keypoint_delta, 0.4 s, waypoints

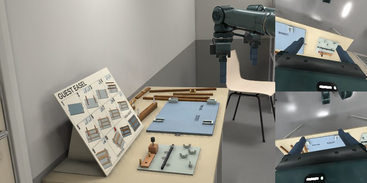R 498 269 1439, 0 100 0, -25 0 -97, 110. L 285 259 1127, 0 100 0, -25 0 -97, 110. Base. Camera 1323, -2 26 97, 100 6 0

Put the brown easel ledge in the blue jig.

R500500500 L500500500 B587435493
